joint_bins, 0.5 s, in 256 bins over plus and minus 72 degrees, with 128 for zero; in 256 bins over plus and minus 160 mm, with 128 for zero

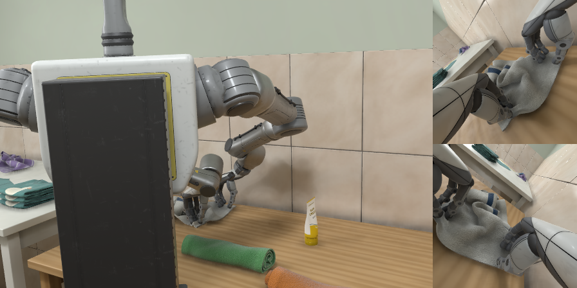R joints 62 43 -80 62 111 -32 -41, 757 -247 24, 2 3 -100, 60 80 3, 22, tips 16 34 133, 24 71 135, 6 73 135, -11 73 131. L joints 69 -5 -97 61 42 -86 128, 628 -144 19, 1 1 -100, -82 -57 -1, 0, tips 17 -42 135, 26 -56 136, 10 -57 136, -11 -52 132. Torso joints 791. Base. Camera -967 -155 592, 98 -4 -19, -5 -100 -5

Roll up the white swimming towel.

127 126 129 125 128 127 126 72 128 127 129 128 128 128 128 128 128 128 128 128 128 128 128 128 128 128 128 0 128 128 128 128 128 128 128 128 128 128 128 128 128 128 128 128
